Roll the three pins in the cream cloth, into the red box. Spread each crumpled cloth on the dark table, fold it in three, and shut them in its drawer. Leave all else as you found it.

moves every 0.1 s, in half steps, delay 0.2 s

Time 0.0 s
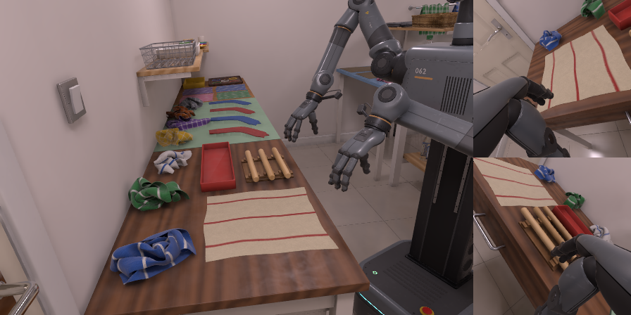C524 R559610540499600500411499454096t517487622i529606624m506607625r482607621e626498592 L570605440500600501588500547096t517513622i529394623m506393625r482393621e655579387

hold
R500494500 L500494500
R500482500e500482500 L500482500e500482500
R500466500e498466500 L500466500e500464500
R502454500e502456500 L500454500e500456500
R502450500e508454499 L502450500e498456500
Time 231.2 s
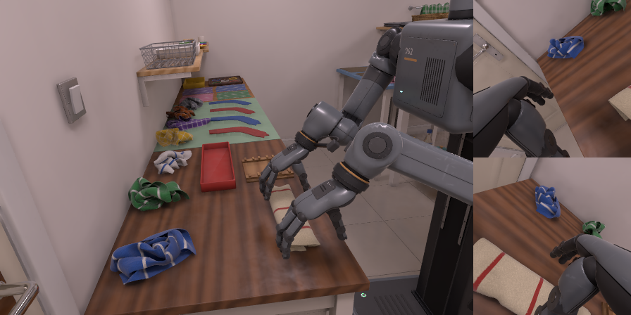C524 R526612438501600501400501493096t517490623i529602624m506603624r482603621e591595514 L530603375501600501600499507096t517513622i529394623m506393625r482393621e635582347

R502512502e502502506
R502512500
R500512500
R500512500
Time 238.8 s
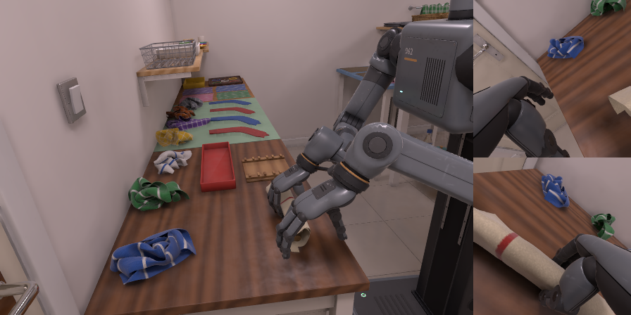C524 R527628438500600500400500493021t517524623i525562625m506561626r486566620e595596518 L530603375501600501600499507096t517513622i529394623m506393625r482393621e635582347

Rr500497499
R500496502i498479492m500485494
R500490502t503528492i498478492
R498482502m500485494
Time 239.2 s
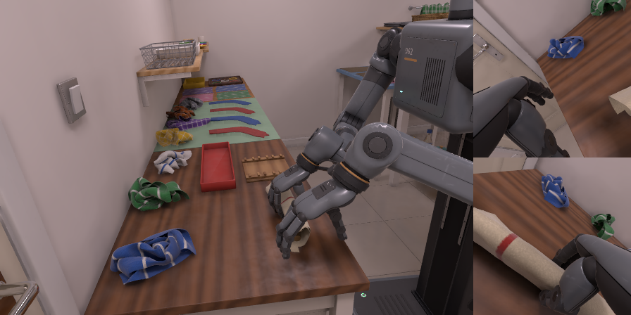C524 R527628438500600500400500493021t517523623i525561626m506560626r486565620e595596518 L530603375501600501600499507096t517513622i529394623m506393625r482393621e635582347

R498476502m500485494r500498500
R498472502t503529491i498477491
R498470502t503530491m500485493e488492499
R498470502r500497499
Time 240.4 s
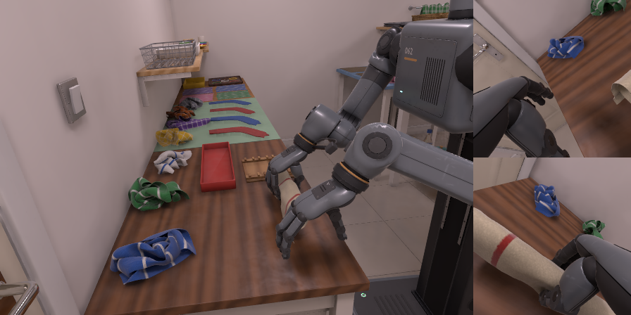C524 R526613439501600500400501493021t517523623i525561626m506559627r486564621e591594517 L530603375501600501600499507096t517513622i529394623m506393625r482393621e635582347

hold
hold
hold
hold
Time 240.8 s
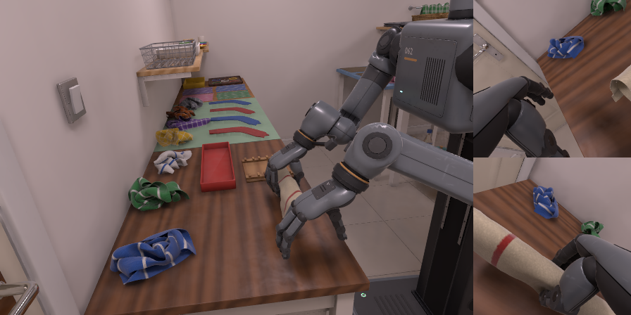C524 R525611439501600500400501493021t517523623i525561626m506559627r486564621e591594516 L530603375501600501600499507096t517513622i529394623m506393625r482393621e635582347

hold
hold
hold
hold
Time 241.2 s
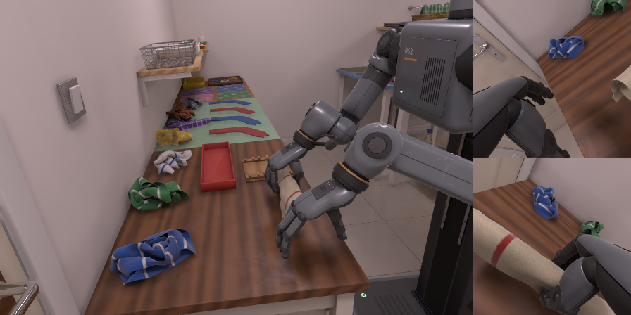C524 R525612439501600500400501493021t517523623i525561626m506559627r486564621e591594516 L530603375501600501600499507096t517513622i529394623m506393625r482393621e635582347

hold
R500498500
hold
hold
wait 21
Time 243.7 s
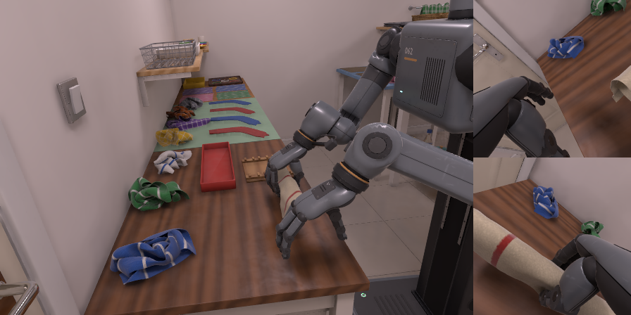C524 R525612439501600500400501493020t517523623i525560626m506559627r486564620e591594516 L530603375501600501600499507096t517513622i529394623m506393625r482393621e635582347

Ri499483493m500489495
Rt504523492r500499500
Rt504524492i499482493m500488495
Rr500499500
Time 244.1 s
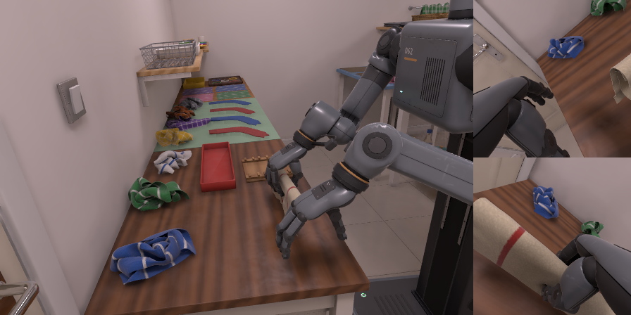C524 R525612439501600500400501493007t516530622i524554624m506554625r486562620e591594516 L530603375501600501600499507096t517513622i529394623m506393625r482393621e635582347

Rt504526491i498481493m500488495
Rm500487494r500498500
Rt504527491i498480492
Ri498479491
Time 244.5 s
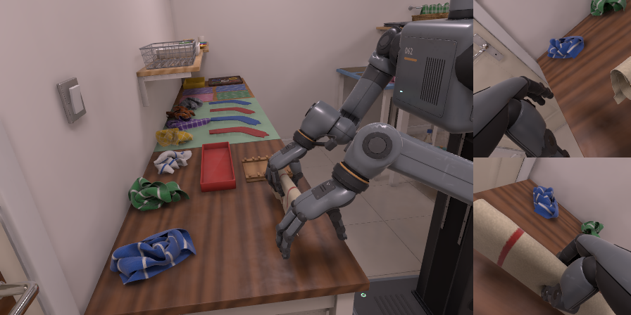C524 R525611439501600500400501493008t516529622i524554625m506553626r486561620e591594516 L530603375501600501600499507096t517513622i529394623m506393625r482393621e635582347

Rt504529490m500487494r500498500
R500498504
R495496514i498479491r500498499
R489496524r500497499
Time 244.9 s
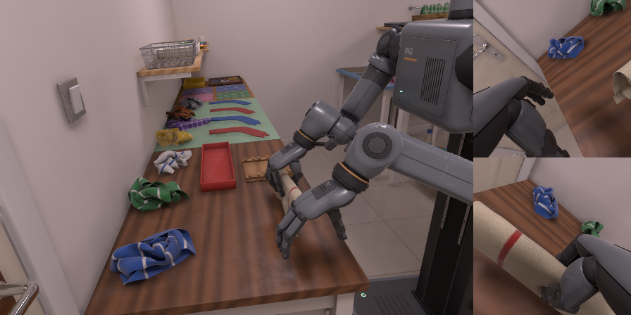C524 R525611439501600500400501493008t515528623i524553626m506552626r486560620e591594516 L530603375501600501600499507096t517513622i529394623m506393625r482393621e635582347

R487496531
R486494535
R484494535
R484494537t505531489e499494528
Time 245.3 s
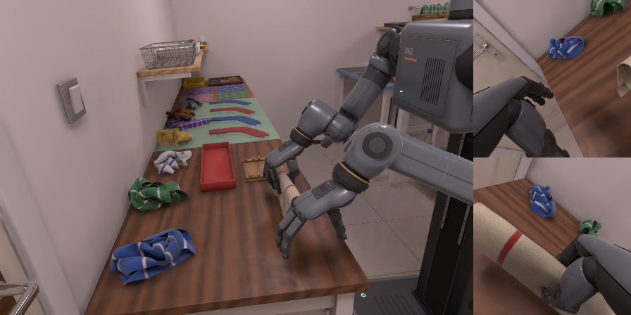C524 R524611442501600500400501493008t515527623i524554626m506551626r486559620e591594519 L530603375501600501600499507096t517513622i529394623m506393625r482393621e635582347

R482494539502500502500
R482494541
R482496543
R480494543
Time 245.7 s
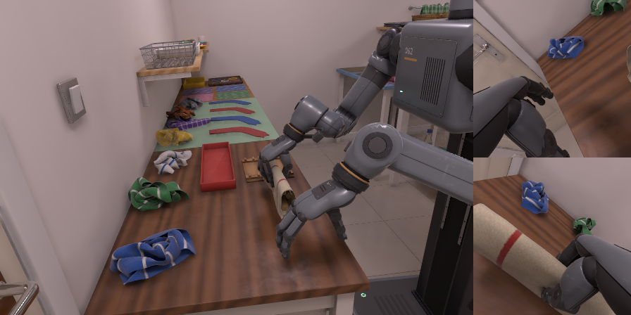C524 R520610451500600500400500493009t515527623i524554626m506551626r486559620e591593525 L530603375501600501600499507096t517513622i529394623m506393625r482393621e635582347

R478494545
R478496545
R478496547
R478496549
